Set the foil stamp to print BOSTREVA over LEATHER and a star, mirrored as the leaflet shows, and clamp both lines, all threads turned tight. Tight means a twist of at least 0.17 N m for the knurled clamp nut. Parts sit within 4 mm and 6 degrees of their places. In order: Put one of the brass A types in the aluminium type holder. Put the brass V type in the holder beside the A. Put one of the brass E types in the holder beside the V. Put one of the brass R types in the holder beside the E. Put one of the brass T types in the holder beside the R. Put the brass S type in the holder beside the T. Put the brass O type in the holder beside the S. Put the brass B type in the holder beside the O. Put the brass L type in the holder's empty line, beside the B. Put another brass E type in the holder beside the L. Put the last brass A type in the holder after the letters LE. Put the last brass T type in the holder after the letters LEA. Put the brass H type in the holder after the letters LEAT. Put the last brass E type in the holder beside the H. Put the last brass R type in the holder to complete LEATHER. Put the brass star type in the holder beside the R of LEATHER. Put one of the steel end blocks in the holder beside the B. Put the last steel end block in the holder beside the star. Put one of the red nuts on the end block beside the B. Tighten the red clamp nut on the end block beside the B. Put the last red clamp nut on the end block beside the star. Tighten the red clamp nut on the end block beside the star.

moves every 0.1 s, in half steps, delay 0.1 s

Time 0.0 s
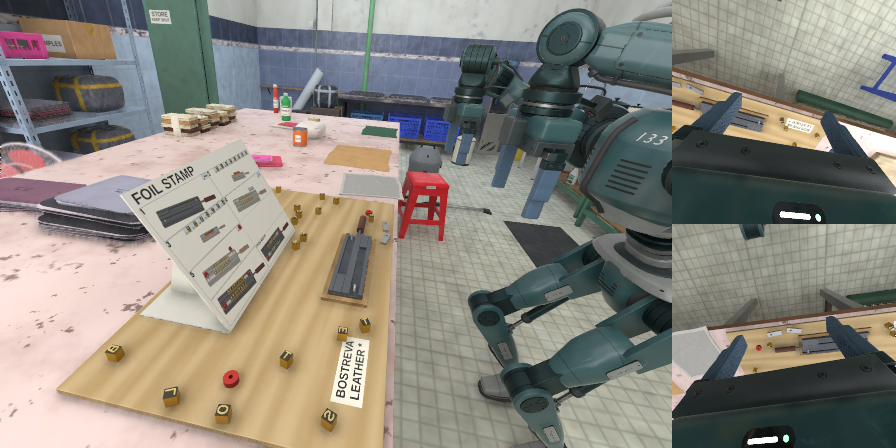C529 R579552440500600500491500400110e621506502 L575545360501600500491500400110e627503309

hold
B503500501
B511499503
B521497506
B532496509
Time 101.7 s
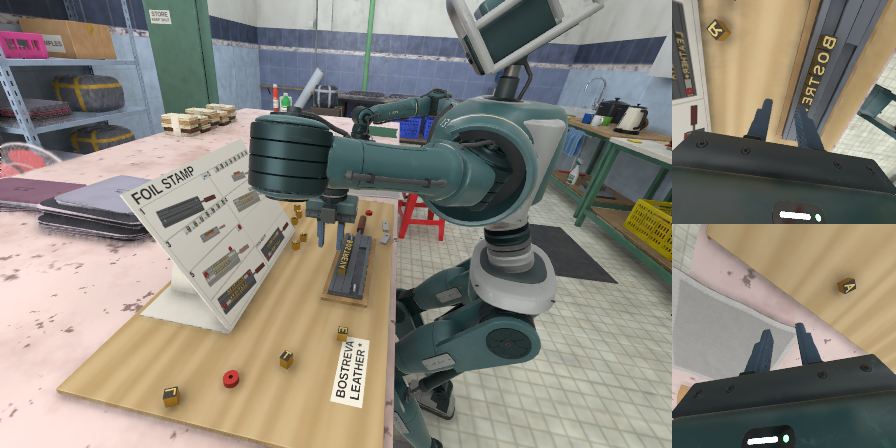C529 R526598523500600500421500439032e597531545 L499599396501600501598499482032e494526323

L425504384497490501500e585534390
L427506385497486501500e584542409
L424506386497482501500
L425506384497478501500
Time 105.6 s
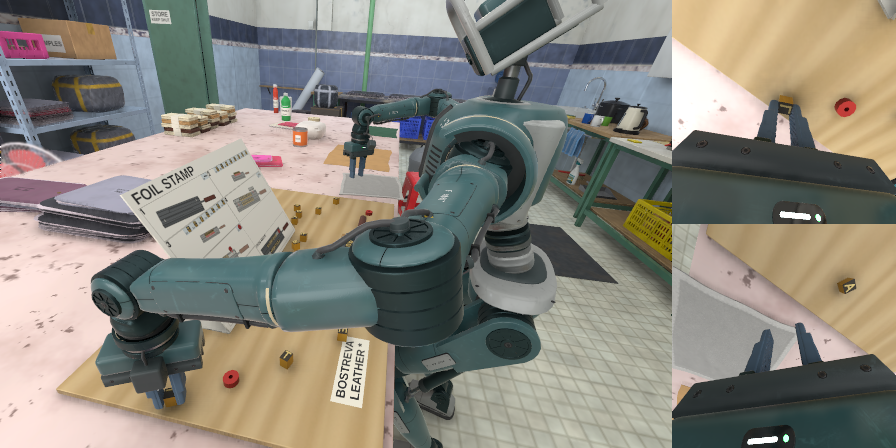C529 R526598523500600500421500439032e597531545 L447611316500600500596500529017e518539298

L510448519
L522436542500502500500
L538448570500504500500
L553470597500508500500
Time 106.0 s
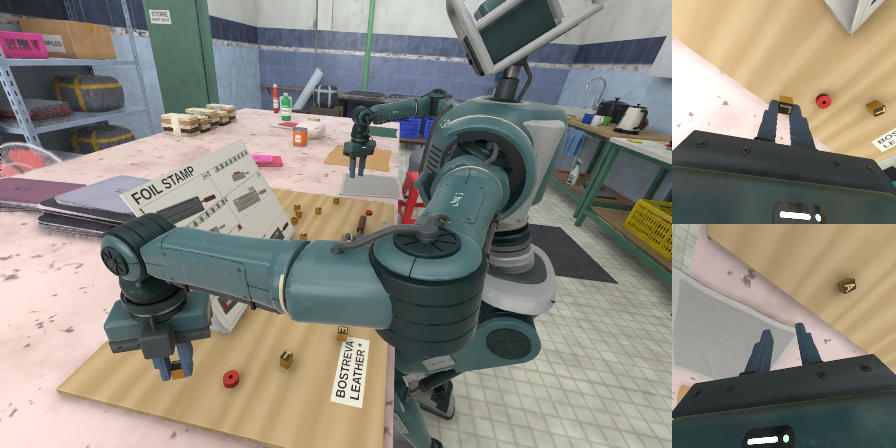C529 R526598523500600500421500439032e597531545 L452601325499600500596501527017e521539296

L561486608501510498500
L564494610501512498500
L563498612501514498500
L563500612501516498500
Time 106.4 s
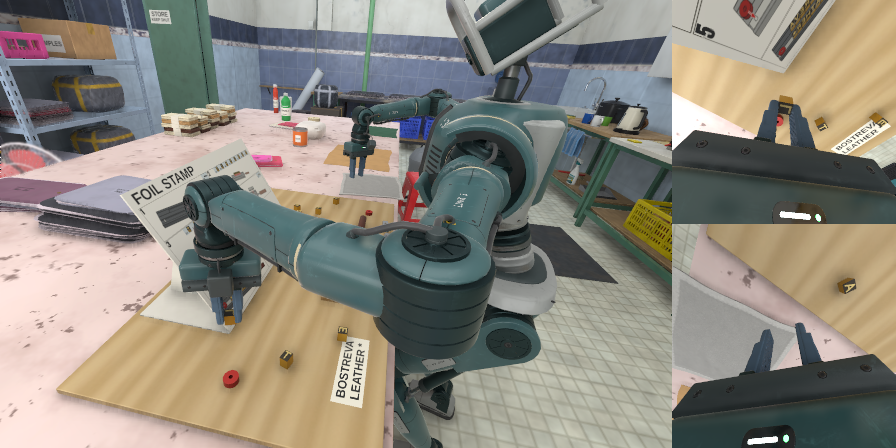C529 R526598523500600500421500439032e597531545 L467599351500600499599501517017e520538297

L565502613503516499500
Re501500498 L566504611503514499500e452480532
L567502609501514498500
L570500608501514498500
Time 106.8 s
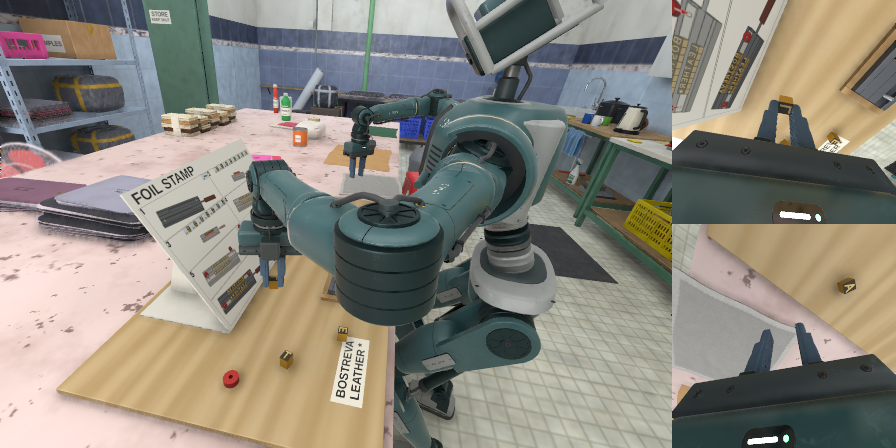C529 R526598523500600500421500439032e597531545 L479599372499600499600501507017e510535304

L573502606501514498500
L577502603503514499500e431474578
L582502599503514499500e432472592
L586502595501514498500e433476607
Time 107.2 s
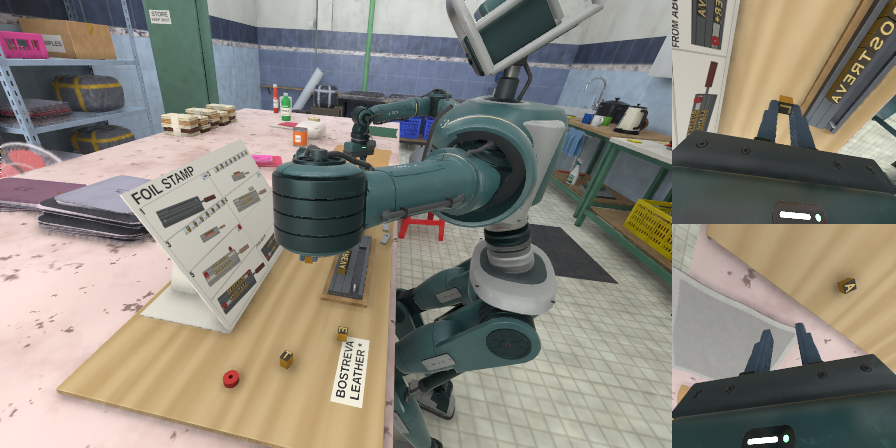C529 R526598523500600500421500439032e597531545 L498600397499600499600501495017e494529321

L592502589501514498500e438482617
L597502580501514498500e449486623
L596502570501514498500e460490622
L586500560501512498500e473494613
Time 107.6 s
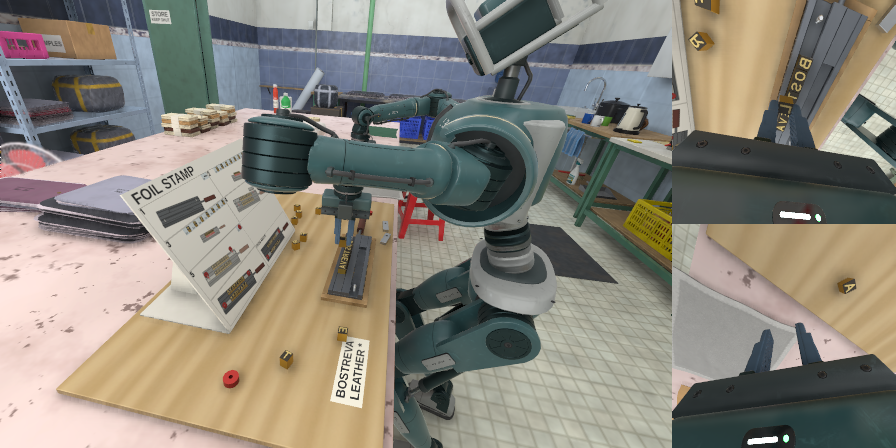C529 R526598523500600500421500439032e597531545 L516600411499600499599501486017e483526347

L562500544501508498500e484496585
L537502528501506498500
L517500514
hold
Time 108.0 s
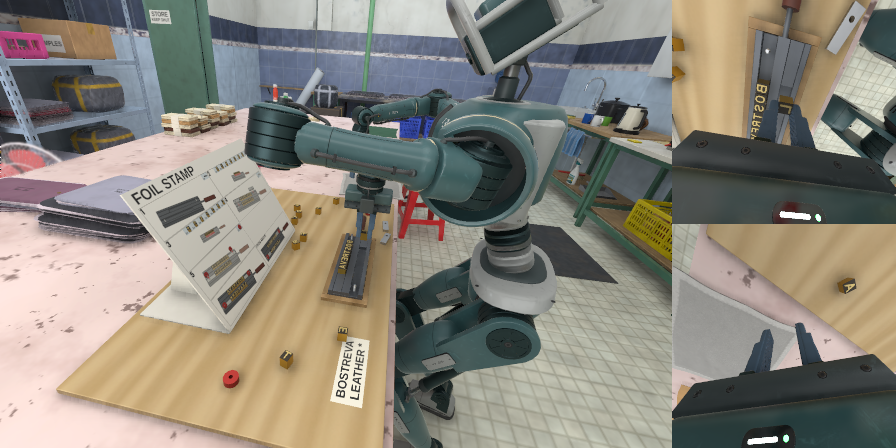C529 R526598523500600500421500439032e597531545 L525600418500600500598500481017e481526361

L500500500
hold
hold
L498508496
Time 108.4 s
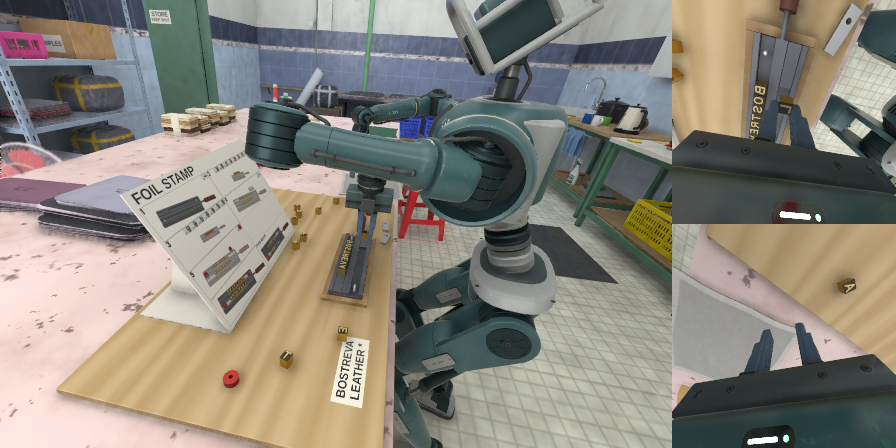C529 R526598523500600500421500439032e597531545 L525600418500600500598500481017e481526361

L496516495
L498526496
L498532499
L500528500499500502500
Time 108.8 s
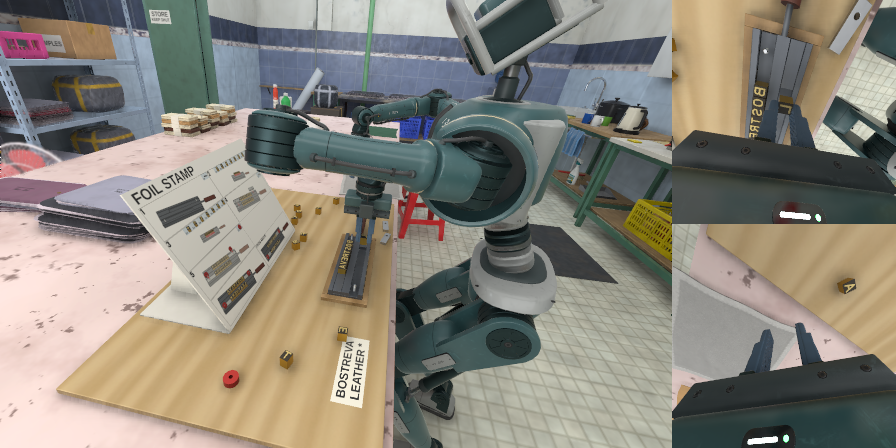C529 R526598523500600500421500439032e597531545 L525605417500600500598500481017e480529360

L500522500
L500516500
L500514500
L500512504
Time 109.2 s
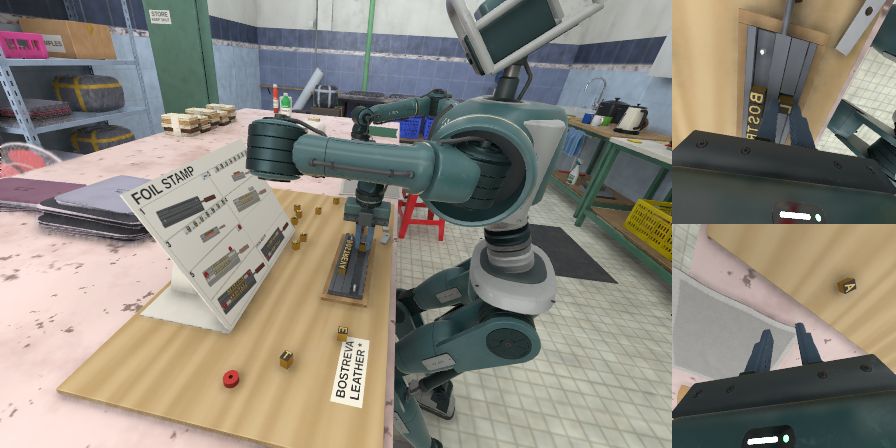C529 R526598523500600500421500439032e597531545 L525609417499600499598500481017e480532362

L501508507
hold
hold
hold
L500504500500500500510
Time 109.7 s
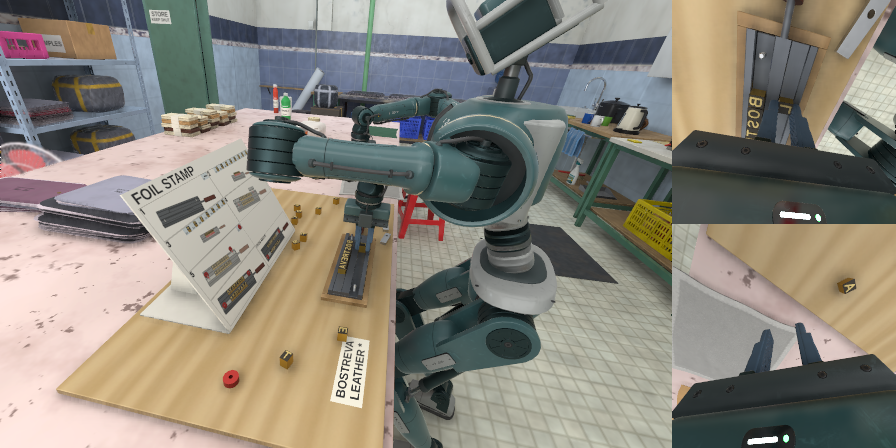C529 R526598523500600500421500439032e597531545 L525610418499600499598500481017e480532363

L500504500500500500508
hold
hold
L500492500
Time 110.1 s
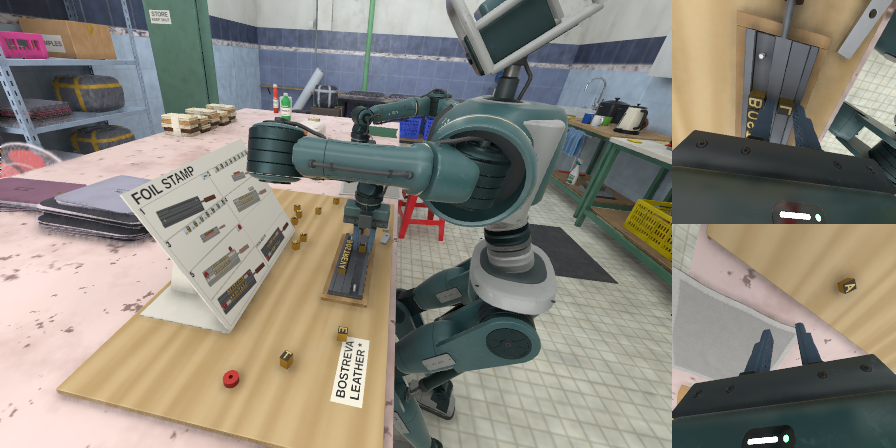C529 R526598523500600500421500439032e597531545 L525611418499600499598500481027e480533363

L500480500
L490462494
L473442482
L449442464500502500507e515460412
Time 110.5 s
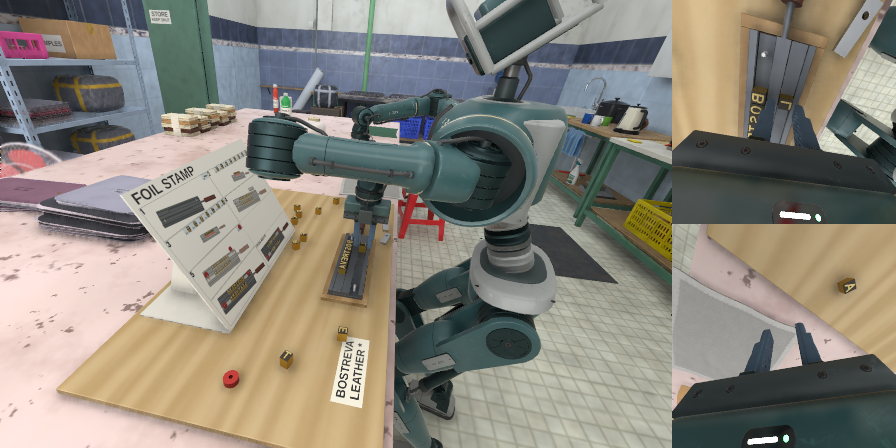C529 R526598523500600500421500439032e597531545 L522602417499600499598501481025e481528357

L424456448500506500500e527474384
L407472436500514500500e537496369
L401482432500520500500e545508376
L404488434500524500500
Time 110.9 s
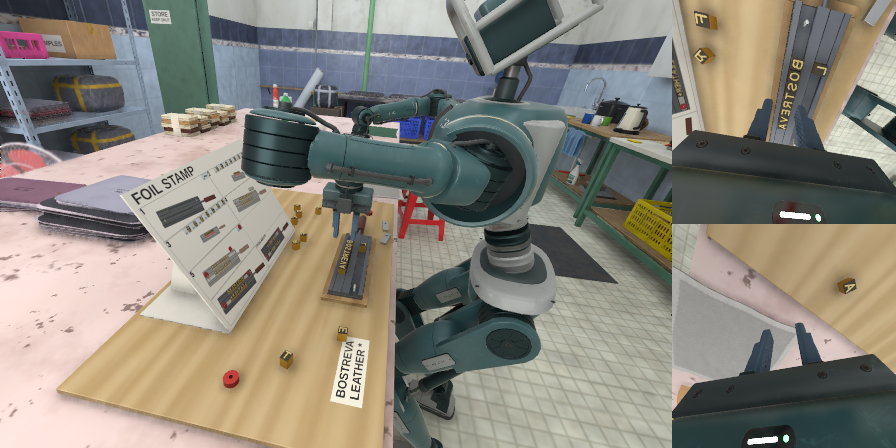C529 R526598523500600500421500439032e597531545 L506596405500600500597500474032e489525331

L414490440500524500500
L430492453499520502500
L453494469499514502500
L475496483499508502500
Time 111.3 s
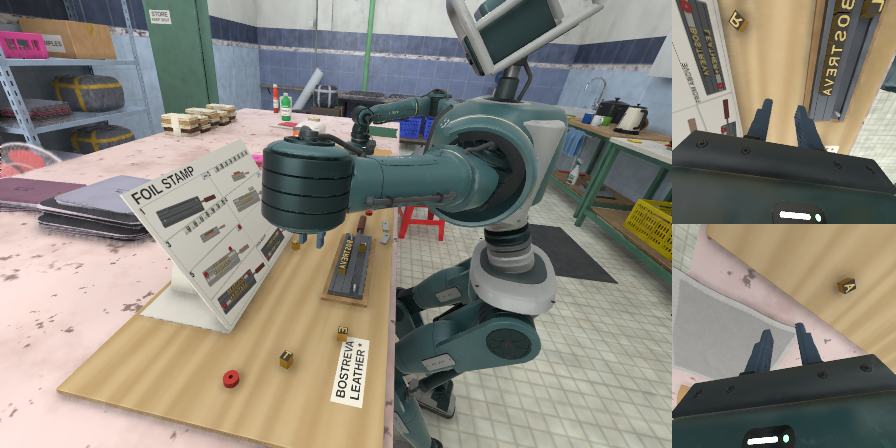C529 R526598523500600500421500439032e597531545 L490593394500600501591500460032e496528318

hold
hold
hold
B500499504
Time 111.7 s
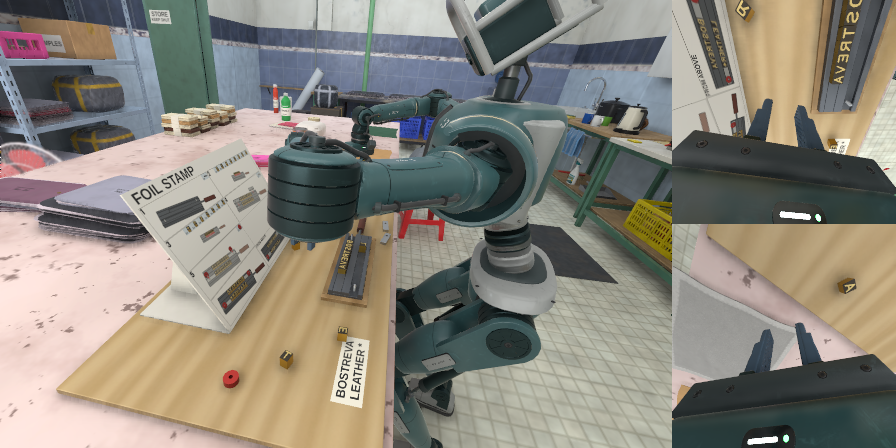C529 R526598523500600500421500439032e597531545 L488593392500600501591500458032e497529318

B498495514
B497489528
L500500500 B496484542
B495480554
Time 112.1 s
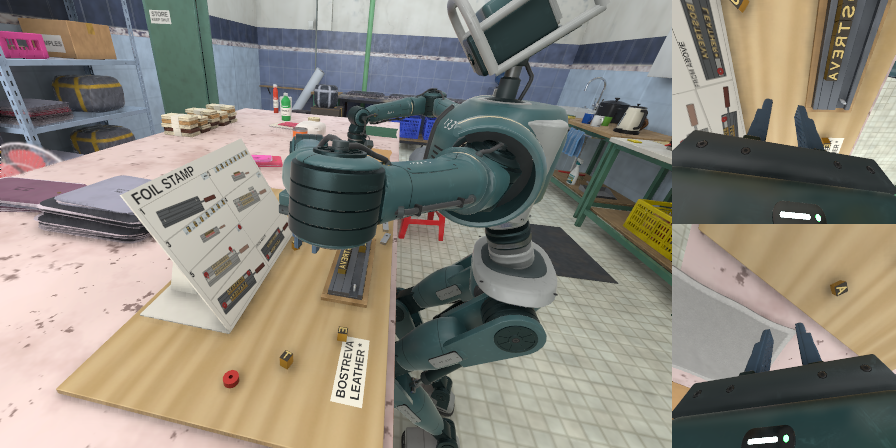C529 R521598520500600500426500433032e589531548 L492593388500600501594500465032e507529314

B493477563
B493475569
B493474572
B494474571
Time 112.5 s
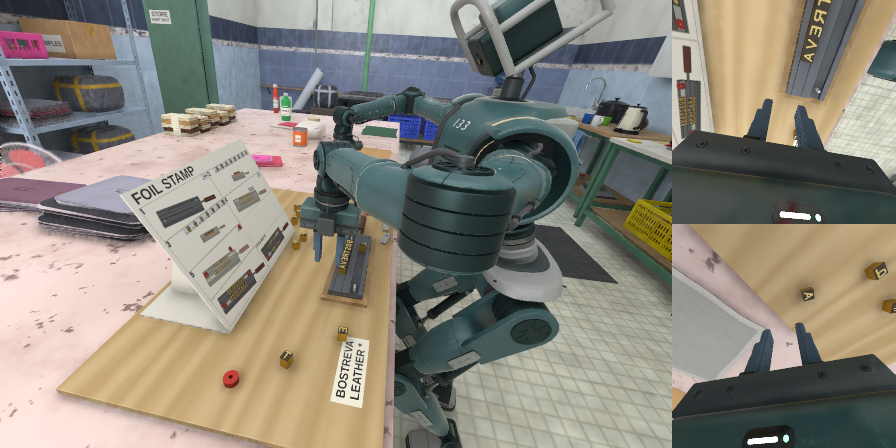C529 R507598512500600500441500419032e568531553 L506593376500600501599500484032e535529307

B494475567
B494477561
B495481551
B496486539
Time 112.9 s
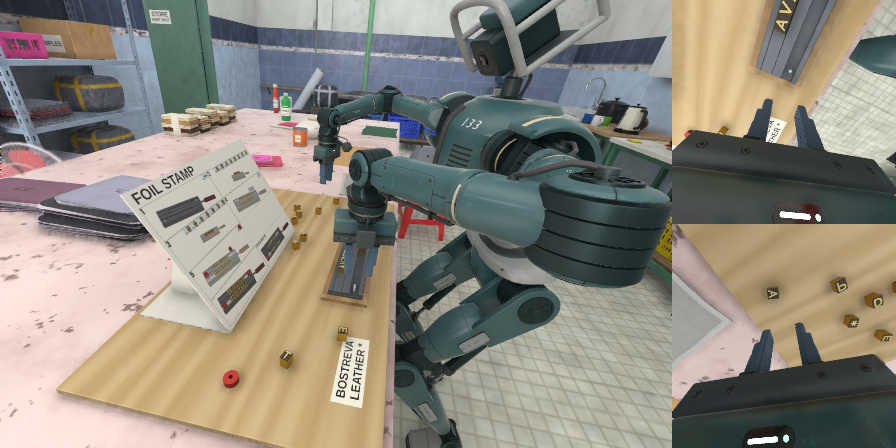C529 R496598502500600500457500410032e548531554 L521593369500600501600500503032e562529306

B497491525
B499496511
hold
hold
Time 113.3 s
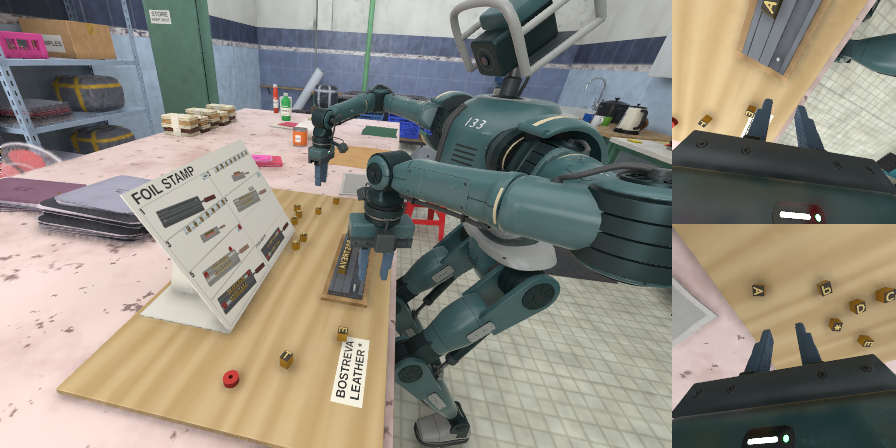C529 R493598499500600500461500408032e543531554 L524593367500600501600500508032e569529307

hold
hold
L493504492500506500500
L485510478500514500500
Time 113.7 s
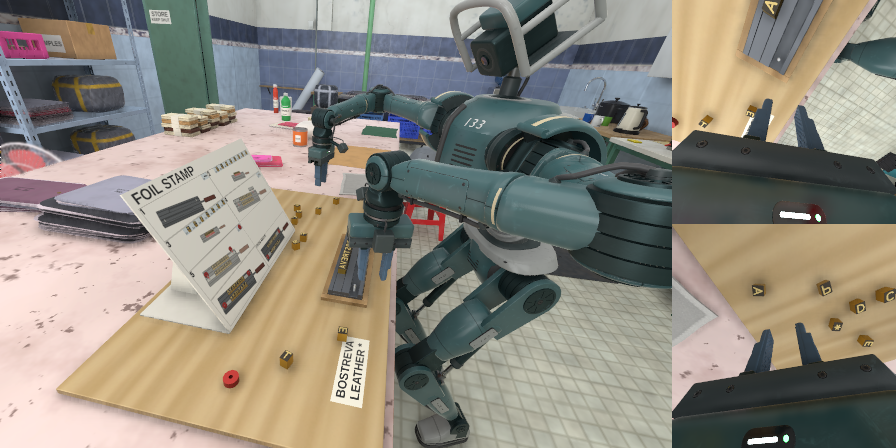C529 R493598499500600500461500408032e544531554 L523594366500600501600500504032e569529307

L473520459500522500500
L461526443498528499500
L457530434498522499500
L458528437499514502500
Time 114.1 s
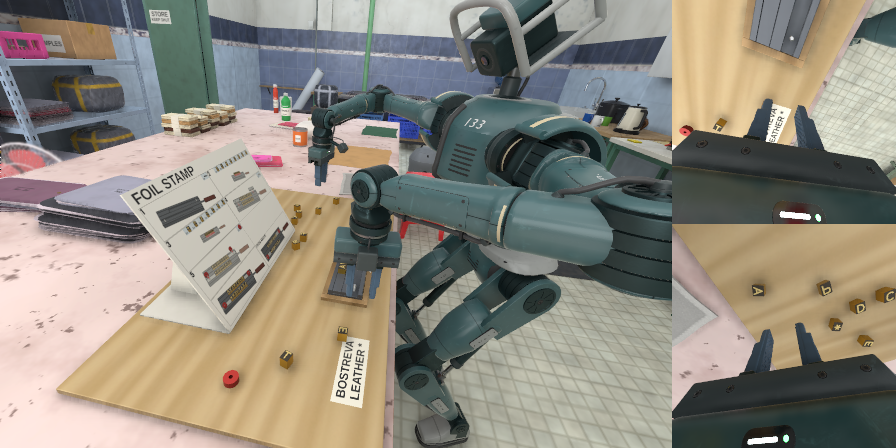C529 R493598499500600500461500408032e544531554 L515599354500600500599500488032e571531306

L468522452
L480512470
L491506488
hold
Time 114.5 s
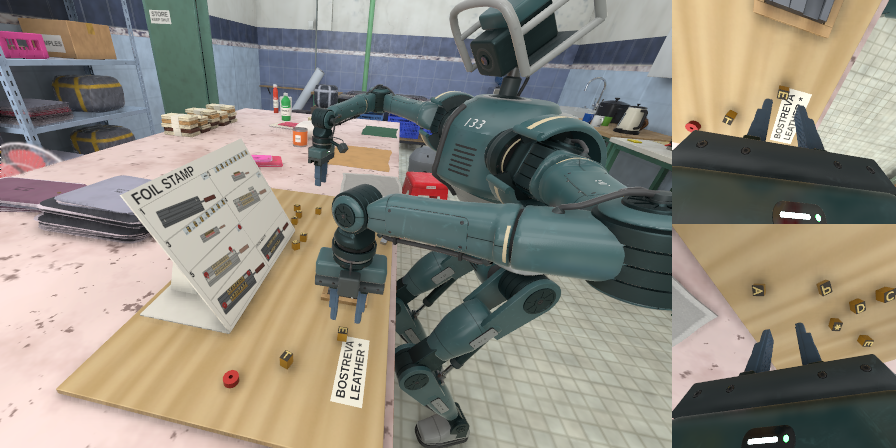C529 R493598499500600500461500408032e544531554 L511602348500600500599500486032e572533305

L500500500
hold
L500502500
L500520500498500499500
L498538499
L498546499
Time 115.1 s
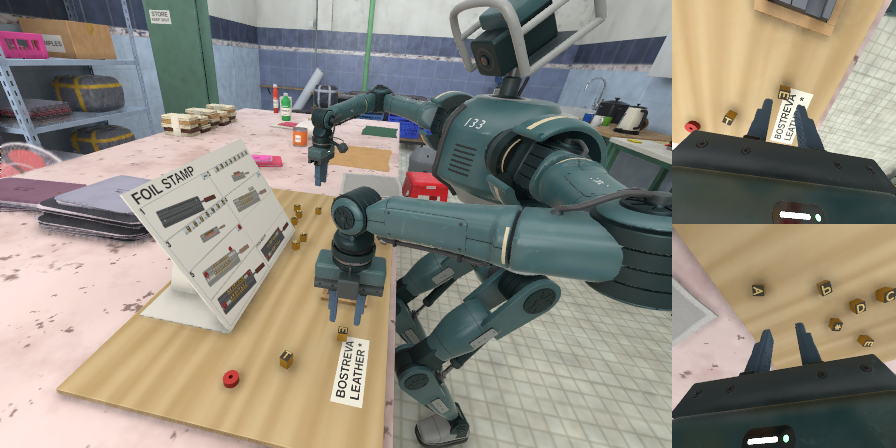C529 R493598499500600500461500408032e544531554 L511605348500600500599500486032e570534306

L500544500
L500532500500502500500e491502504
L500516500
L499504502500500500500
